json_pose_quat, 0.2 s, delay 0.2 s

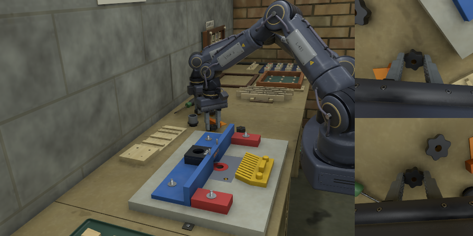R 633 -190 25, 0 0 -100, -59 80 0, 34. L 511 -21 25, -1 0 -100, 73 69 0, 34. Base. Camera 141 1087 503, 40 -85 -35, -91 -40 -6
{"right": {"position": [0.633, -0.190, 0.025], "rotation": [0.002, -0.313, 0.950, 0.000], "gripper": 0.034}, "left": {"position": [0.511, -0.021, 0.025], "rotation": [0.003, -0.396, -0.918, 0.001], "gripper": 0.034}, "base": [0.000, 0.000, 0.000]}

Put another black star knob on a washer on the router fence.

{"right": {"rotation": [0.001, -0.313, 0.950, 0.000], "gripper": 0.000}, "left": {"position": [0.511, -0.014, 0.049], "rotation": [0.001, -0.372, -0.928, -0.003], "gripper": 0.000}}
